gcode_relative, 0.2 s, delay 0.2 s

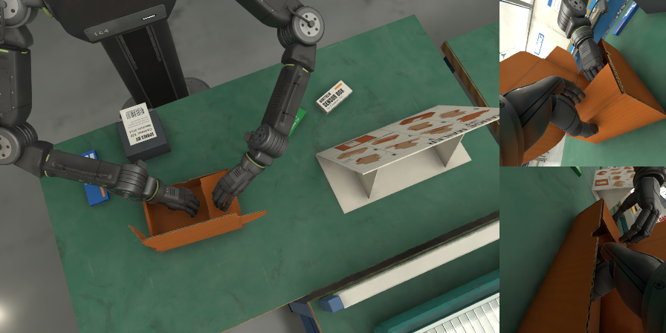R 512 -44 815, 27 -7 -96, 30 95 1, 40, tips 12 14 104, 18 67 106, 3 65 105, -10 66 102, -23 67 92. L 550 81 879, 35 -27 -90, -12 94 -33, 52, tips 13 -7 104, 18 -73 105, 3 -70 105, -10 -70 102, -23 -73 92. Base. Camera 801 37 1927, -28 12 -95, 38 93 0

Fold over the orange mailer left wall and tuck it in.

T1 G91 G1 X0.0 Y0.0 Z0.0 A0.0 B0.0 C0.0 S25.2
T2 G91 G1 X1.6 Y-0.4 Z-0.7 A1.5 B-0.5 C-2.1 S49.6
T2 M100 (thumb) 0.0 -4.8 0.0
T2 M100 (index) -0.1 1.8 0.0
T2 M100 (middle) 0.0 1.4 0.0
T2 M100 (little) -0.2 1.1 0.0
M100 (base) 0.0 0.1 0.0
